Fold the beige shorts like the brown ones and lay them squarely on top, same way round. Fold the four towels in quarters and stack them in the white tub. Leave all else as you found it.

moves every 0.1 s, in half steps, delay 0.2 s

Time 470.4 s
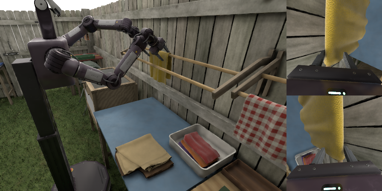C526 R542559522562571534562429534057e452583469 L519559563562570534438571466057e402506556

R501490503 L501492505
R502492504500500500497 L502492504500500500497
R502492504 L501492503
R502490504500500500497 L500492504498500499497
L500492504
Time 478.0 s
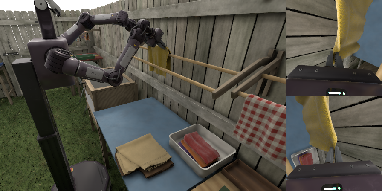C526 R538542520568563536556423530005e454579469 L516543561568564536444577470006e396499557

R484444495508500486500 L485446494506500485500e482480494
R481440493506500485500 L481440493506500485500e480480498
R477438491506500485500 L476440493508500486500
R476444490508500486500 L474444489508500486500
R474450489508500486500 L474450489506500485500
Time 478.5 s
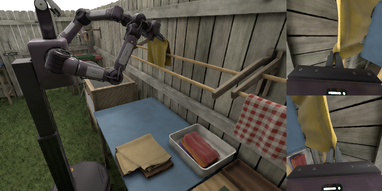C526 R535528518575553540546415525005e456576469 L513528559575553540454585475006e389492557

R471456485507500488500 L472456488505498487500
R468462483504500489500 L467462485506498490500
R465466481504500489500 L462466482505500491500
R460470481505500491500e503504490 L458470480505500491500
R456476481505500491500 L457476479506500490500
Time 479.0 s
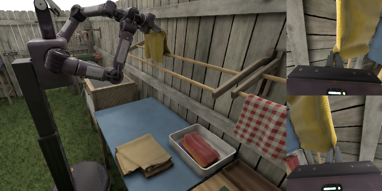C526 R528516514580541543536409520005e456576469 L506516556580541543464591480006e382487558

R455482478506500490500 L455482478505500491500e476484502
R455490478505500491500 L455492478504500493500e477486500
R453496477503500495500 L453496477504500493500e478490501
R452500476501500494500 L452500476504500493500e480492502
R452500476501500494500 L452500476501500494500e481490500
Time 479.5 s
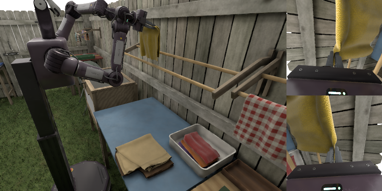C526 R517511508583533545529406516005e456580465 L495512549583533545471594484005e374483559

R453500477503500495500 L454500480501498494500
R458500477503500495500 L457502479503500495500
R463506480 L460506481
R467510485 L465512484500500500500
R470516487 L470516487499498502500
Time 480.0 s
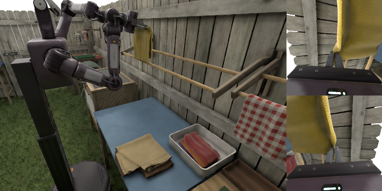C526 R505512502585528545524404514005e455585461 L483512543585527545476596487005e368480559

R472520488499500502500 L472520488
R475524487 L473524486499500502500
R477524488 L477526488
R483514493 L485516494
R491504499
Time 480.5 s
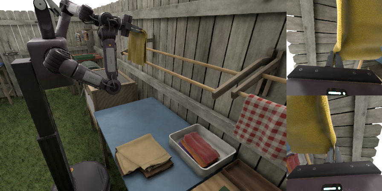C526 R498518498584529545525404514005e452590457 L476518539584529545475596486005e368479558

hold
hold
hold
hold
hold
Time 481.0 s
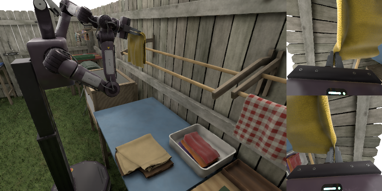C526 R497519498584529545525404514005e452591456 L475520539584529545474596486005e368480558

hold
hold
hold
R497498501
hold
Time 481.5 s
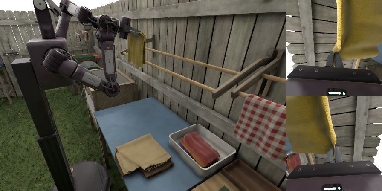C526 R497519498584529545525404514005e452591456 L475519539584529545474596486005e368480558

hold
hold
hold
hold
hold
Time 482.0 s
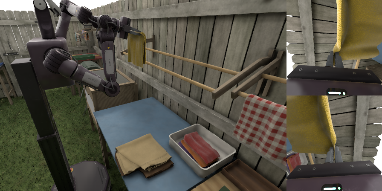C526 R497519498584529545525404514005e452591456 L475519539584529545474596486005e368480558

hold
hold
hold
hold
hold
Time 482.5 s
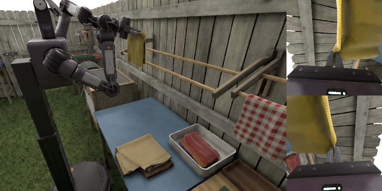C526 R497519498584529545525404514005e452591456 L475519539584529545474596486005e368480558

hold
hold
hold
hold
hold
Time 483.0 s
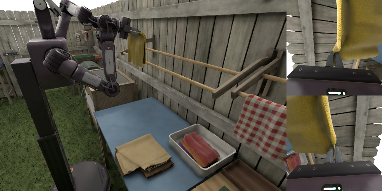C526 R497519498584529545525404514005e452591456 L475519539584529545474596486005e368480558

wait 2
R496500500 L496500500
R496510500e501510498 L496510500e499512497
R497524501e503526499 L496524500e499526497
R497536501e500538500 L496538500e502540501
R497546501e497548498 L497548501e506544501
R497552501e493554496 L497552501e508546502
R496546500e496548500 L497546501e506544501
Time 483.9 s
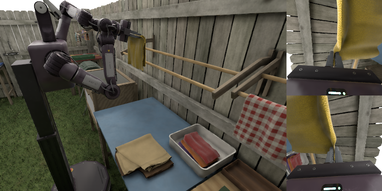C526 R497526498584529545525404514005e452599455 L475526539584529545474596486005e368487558

R496538500e499542502 L496538500e502542501
R496538500e499542502 L496538500e503542502
R496540500e499542502 L496538500e503542502
R496540500e499542502 L496540500e503544502
R496540500e499542502 L496542500e503544502
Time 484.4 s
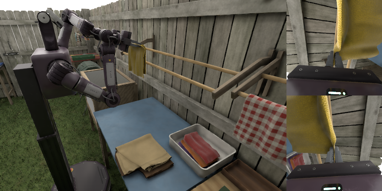C526 R497539498584529545525404514005e451612455 L475539539584529545474596486005e368498558

R497538501e501540503 L497540501e503544502
R497536501e502538504 L497536501e502544501
R495528501e507532509 L496528500e497542501
R495516501e505520508 L496516500e499528502
Re501506503 Le503510502
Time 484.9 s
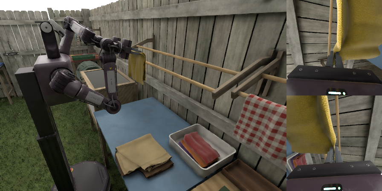C526 R497550498584529545525404514005e452622456 L475550539584529545474596486005e367510558

hold
hold
hold
hold
hold
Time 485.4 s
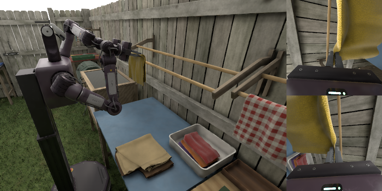C526 R497551498584529545525404514005e453623456 L475551539584529545474596486005e367511558

R498526499499502502500 L497526501499502502500
R497554498497502505500 L497552501497504505500
R497564498498502508500 L499564502496504507500
R496562500498504508500 L499562502498504508500e523512509
R497562501496504507500 L502562501498504508500e522512506
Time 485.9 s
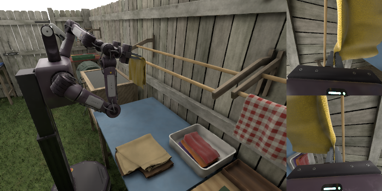C526 R497559497584532544528405515005e449629452 L475559539584532543472595485005e370513560

R497562498495504509500 L503560499496504507500e525514508
R497560498497504510500 L502560501495504509500e526516511
R498558499498504508500 L503560502495504509500e526518511
R498560499496504507500 L504560505496504507500
R498558499496504507500 L504560505498504508500
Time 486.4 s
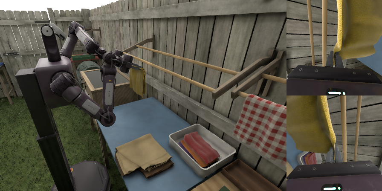C526 R497578497583541539537409517005e442637441 L477578539583541539463591483005e376517562

R498558499497504510500 L505556503498504508500
R497558498497504510500 L506556501495504509500
R498558496497506510500 L508556502495508509500e520522514
R500556496498510508500 L512556500498512508500
R501556494498514508500 L514558499498512508500
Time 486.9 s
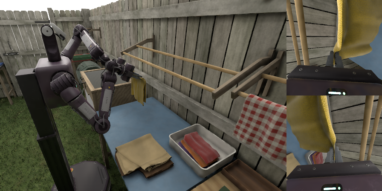C526 R498593497581548535544412519005e435642430 L479593540581547534456588481005e382522565

R501558494497514510500 L519558500497512510500
R502558492498512511500 L523556497498514511500
R503556490498512511500e503488464 L524556498498514508500e522530513
R503554490497512510500e508484467 L525554496498514508500e522528511
R503552490497514510500e506486474 L528552496497514510500e523532509
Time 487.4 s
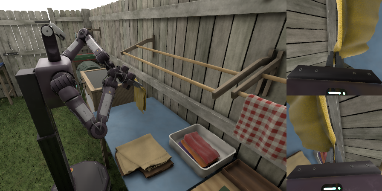C526 R499609495580555524553416514005e436638416 L485609539580555524447584486005e388530570

R503552490497514510500e503492483 L528552496497514510500e524534510
R505550491497512510500e503494488 L528550496498514508500e524534507
R505548491498512511500e505496491 L527548497498514508500
R505544491499512509500e504496498 L524544498497512510500e522542513
R506542494499510506500e499500497 L524542498498510508500e522550518
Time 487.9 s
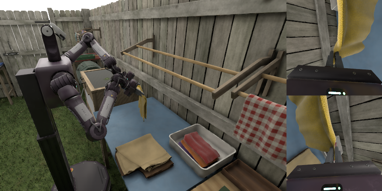C526 R501624492577562513561422510005e437635410 L494624538578562513439579491005e394538572

R508540495500508504500e498502499 L525540501500508504500e523546509
R509538496500508504500e497502501 L525538501501508503500
R511536497500508504500e498502503 L526536499500508504500e521542501
R513536498500508504500e500504507 L526534499500508504500e519550507
R514534499500508504500e501506510 L527534502499508502500
